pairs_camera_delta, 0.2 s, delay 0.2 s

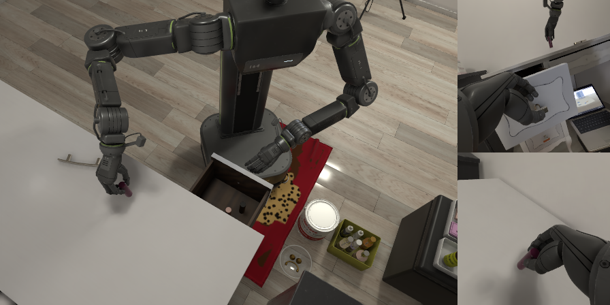R -300 97 912, 17 58 80, -45 77 -46, 13, tips 14 26 104, 18 52 105, 4 52 106, -10 46 103, -23 47 92. L 78 36 1155, -66 45 60, 45 -41 79, 28, tips 13 -19 104, 18 -60 105, 3 -60 105, -10 -60 102, -23 -62 92. Camera 1131, 4 -50 -87

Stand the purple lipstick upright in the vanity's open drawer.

R: position x=+8 y=-1 z=-1 grip=-13 thumb thumb_x=+0 thumb_y=+9 thumb_z=-3 index index_x=-1 index_y=-4 index_z=-2 middle middle_x=+0 middle_y=-5 middle_z=-2 ring ring_x=+0 ring_y=+0 ring_z=+0 little little_x=+0 little_y=+0 little_z=+0 | L: position x=+0 y=+0 z=+0 grip=-1 thumb thumb_x=+0 thumb_y=+0 thumb_z=+0 index index_x=+0 index_y=+0 index_z=+0 middle middle_x=+0 middle_y=+0 middle_z=+0 little little_x=+0 little_y=-1 little_z=+0
